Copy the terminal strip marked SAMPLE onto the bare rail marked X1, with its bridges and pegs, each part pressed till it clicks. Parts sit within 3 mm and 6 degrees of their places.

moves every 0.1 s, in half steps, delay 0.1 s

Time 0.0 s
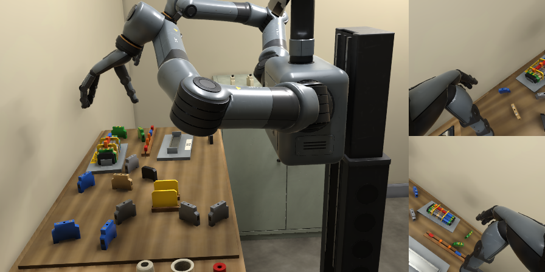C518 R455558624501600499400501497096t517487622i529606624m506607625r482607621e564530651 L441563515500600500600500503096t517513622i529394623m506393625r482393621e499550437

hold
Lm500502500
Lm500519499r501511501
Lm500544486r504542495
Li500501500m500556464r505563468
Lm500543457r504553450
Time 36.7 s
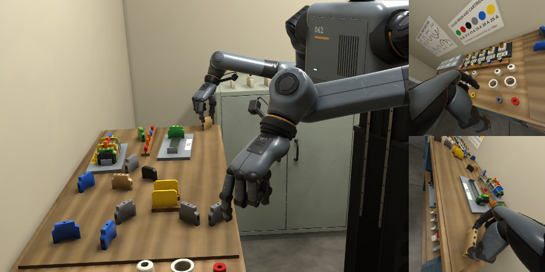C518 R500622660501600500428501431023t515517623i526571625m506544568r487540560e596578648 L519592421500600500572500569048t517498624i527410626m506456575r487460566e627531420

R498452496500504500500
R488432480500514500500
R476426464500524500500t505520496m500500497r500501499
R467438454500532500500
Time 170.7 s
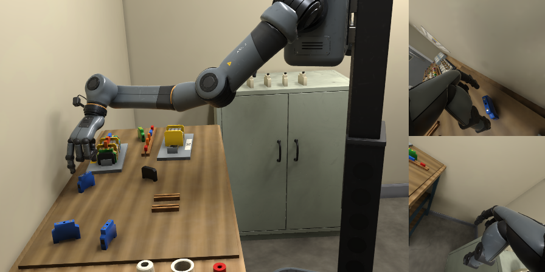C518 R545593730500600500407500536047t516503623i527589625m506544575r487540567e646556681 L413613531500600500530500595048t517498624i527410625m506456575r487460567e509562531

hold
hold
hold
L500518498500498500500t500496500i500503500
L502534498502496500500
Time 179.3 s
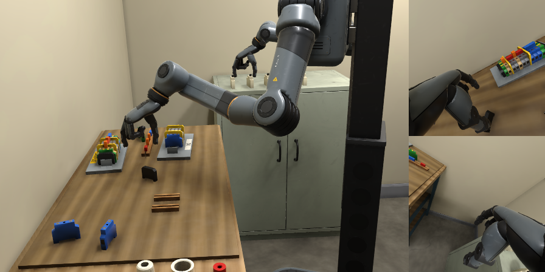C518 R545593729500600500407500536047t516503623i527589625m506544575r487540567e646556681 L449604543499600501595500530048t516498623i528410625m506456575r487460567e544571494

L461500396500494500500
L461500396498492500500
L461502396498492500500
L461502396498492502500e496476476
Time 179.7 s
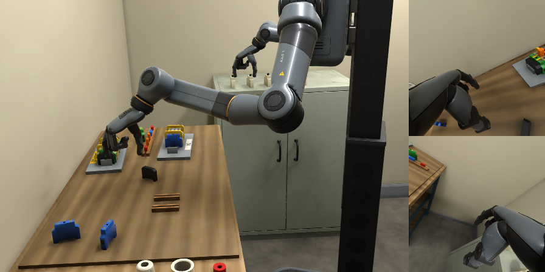C518 R545593730500600500407500536047t516503623i527589625m506544575r487540567e646556681 L440605520500600501594500535048t516498623i528410625m506456575r487460567e545567489

L461504398498494502500
L461504398500494500500
L461506396500492500500
L461506396498492502500
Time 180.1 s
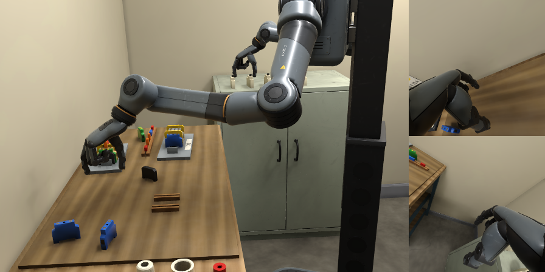C518 R545593730500600500407500536047t516503623i527589625m506544575r487540567e646556681 L432606498500600501592499539048t516498623i528410625m506456575r487460567e542562485

L461508398498492502500
L461512398498494500500
L461514400498494500500
L465518406498494500500
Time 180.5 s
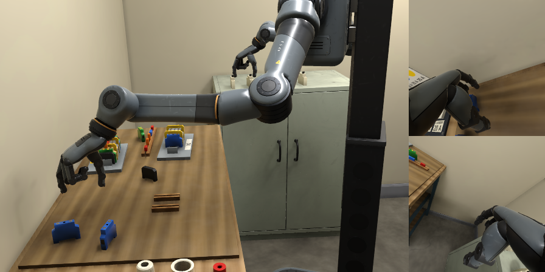C518 R545593730500600500407500536047t516503623i527589625m506544575r487540567e646556681 L423608476500600500590500544048t516498623i528410625m506456575r487460567e535558485

L473522428498494502500
L483524454
L492518480500498500500
hold
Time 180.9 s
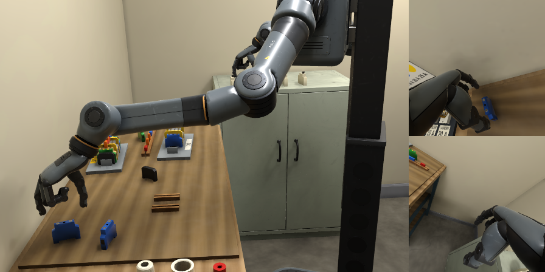C518 R545593729500600500407500536047t516503623i527589625m506544575r487540567e646556681 L418613462500600500588500547048t516498624i528410625m506456575r487460567e529556487

hold
L502500500
hold
L500500500
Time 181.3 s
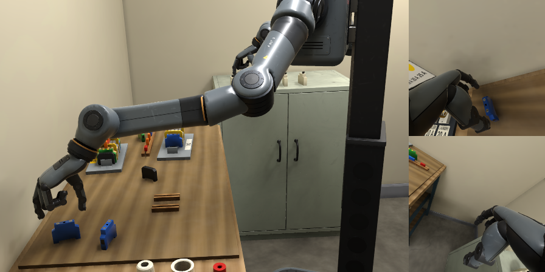C518 R545593730500600500407500536047t516503623i527589625m506544575r487540567e646556681 L418613462500600500588500547048t516498624i528410625m506456575r487460567e529556487

L500502500t501497500i500503500
L500516502t501495500i500505500
L502530502500500502500
L502536500t500495500i500505500
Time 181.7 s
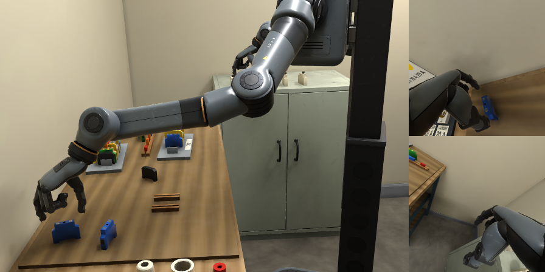C518 R545593730500600500407500536047t516503623i527589625m506544575r487540567e646556681 L418616463500600500588500547042t517494623i527414625m506456575r487460567e529557488

L500530498t500496500i500505500
L500516500t500496500i500505500
Lt500497500i500505500
L502500500t500497500i500505500
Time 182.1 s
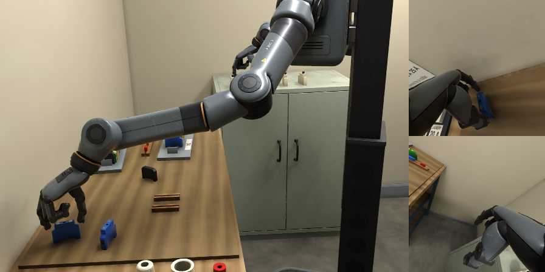C518 R545593730500600500407500536047t516503623i527589625m506544575r487540567e646556681 L418620463499600500588500547035t517489623i527420625m506456575r487460567e528558489

Lt500497500i500505500
Lt500497500i500505500
Lt500497500i500505500
Lt500496500i500505500
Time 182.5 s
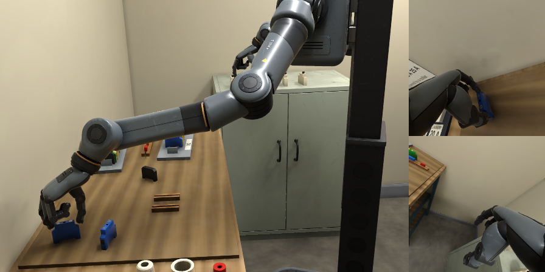C518 R545593730500600500407500536047t516503623i527589625m506544575r487540567e646556681 L419620463499600500588500547028t517486623i526426625m506456575r487460567e528558489

Lt500496500i500505500
Lt499500500i500501500
L500500500t500493499i499507498m500500499r500500499
Lt501485498i499514496m500500497r500500497
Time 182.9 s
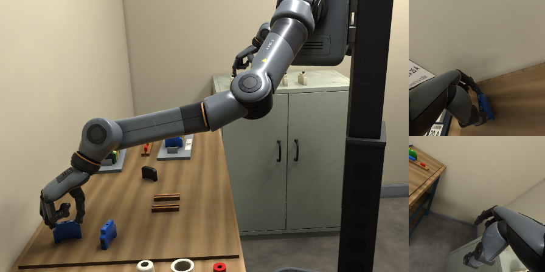C518 R545593730500600500407500536047t516503623i527589625m506544575r487540567e646556681 L419620463499600500588500547026t516485624i526428625m506456575r487460567e528558489

Lt502479497i499519495
Lm500500497r500500497
Lt503479496i498519495m500500497r500500497
Lt504480496m500500497r500500497
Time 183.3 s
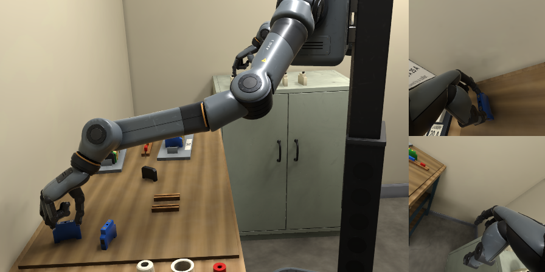C518 R545593730500600500407500536047t516503623i527589625m506544575r487540567e646556681 L419621463499600500588500547023t515483623i526429625m506456571r487460563e528558490

Lm500500497r500500497
L500496500
L500474502i498520494m500500497r500499497e506490486
L504452510
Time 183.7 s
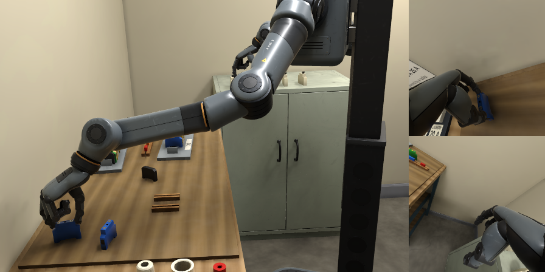C518 R545593730500600500407500536047t516503623i527589625m506544575r487540567e646556681 L418619463499600500588500547023t515483623i526429625m506456568r487459560e529558488

L516442538502502500500
L529444568502506498500m500500497r500499498
L535452590500508498500
L539462600500508500500
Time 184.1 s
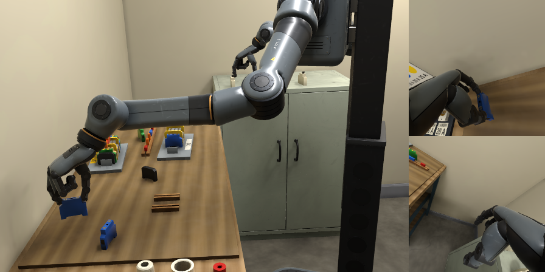C518 R545593729500600500407500536047t516503623i527589625m506544575r487540567e646556681 L424607475500600500590500544023t515483623i526429625m506456564r487458557e537558484

L541472604500506500500
L541478604500506498500e528512498
L541484606502508498500e520512500
L541486606502508498500e516514506
